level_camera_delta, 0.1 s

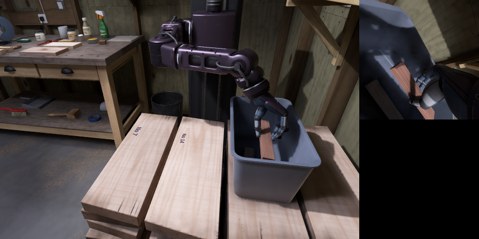R 224 346 468, -13 95 -29, 98 8 -19, 23, tips 13 18 105, 18 53 106, 4 54 105, -10 49 102, -24 49 92. Camera 1262, -2 53 85, 100 3 0

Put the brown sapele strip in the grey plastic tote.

R501548493501503509485t502530489i499482492m500495498r500496498
